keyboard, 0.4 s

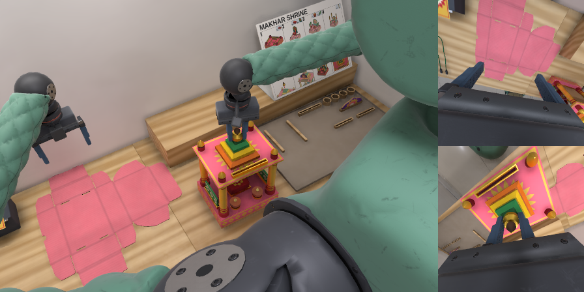R 24 738 710, 0 100 0, -98 0 -18, 31. L -455 725 660, 0 100 0, 83 0 56, 110. Base. Camera 1043, -3 74 67, 100 4 0

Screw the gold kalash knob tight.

R> e47 x30
